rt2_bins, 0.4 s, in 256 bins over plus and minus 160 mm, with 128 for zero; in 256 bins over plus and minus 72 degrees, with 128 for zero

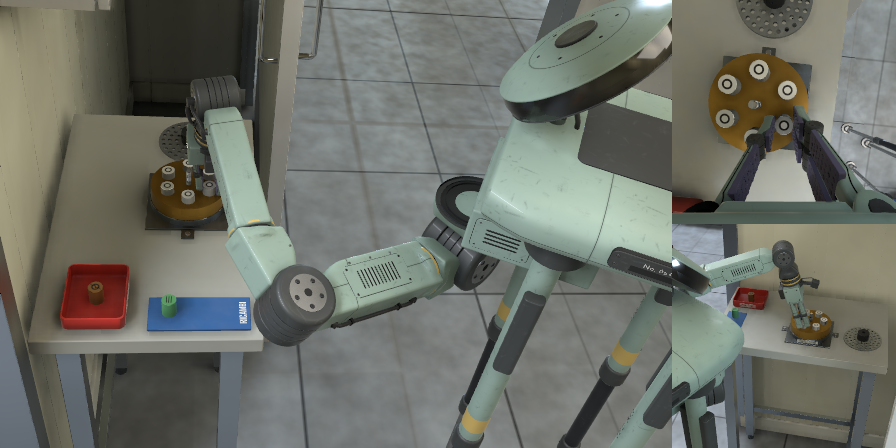R 699 2 927, 15 -25 -96, -85 -53 0, 22. Camera 205 1013 1919, 17 -70 -69, -93 -34 12

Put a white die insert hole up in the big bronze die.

0 128 128 125 128 128 128 228
